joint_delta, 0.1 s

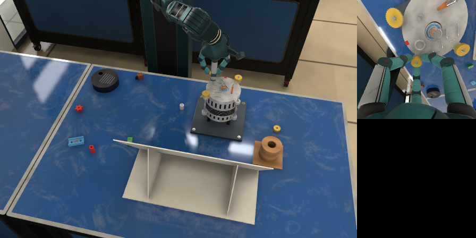R joints -37 18 92 42 -106 102, 356 295 176, 0 0 -100, 62 -78 0, 25, tips 0 -20 153, 18 10 152, -18 10 153. Torso joints 826. Base. Camera 1214 387 981, -61 -16 -78, -24 97 -1

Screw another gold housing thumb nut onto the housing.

R499493511493519537483t500504497i493496497m508495496 B500500500
